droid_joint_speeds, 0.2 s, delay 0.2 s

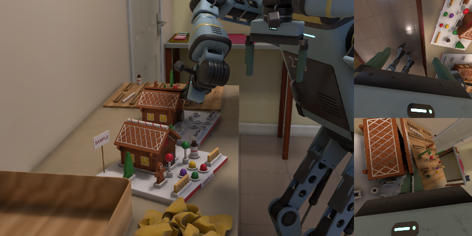R joints 132 -5 -129 88 -83 109 101, 478 -135 114, 12 -85 -51, -39 -51 77, 6. L joints 148 58 -100 118 -66 98 -80, 401 271 265, 0 0 -100, 64 -77 0, 110. Torso joints 434. Base. Camera 920 1105 501, -30 -89 -34, -95 32 -1

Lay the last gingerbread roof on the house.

[0.00, -0.04, -0.04, -0.05, 0.02, -0.03, -0.02, 1.00, 0.01, 0.00, 0.01, 0.00, 0.01, 0.01, 0.00, 0.00, -0.003, 0.000, 0.000, 0.00]
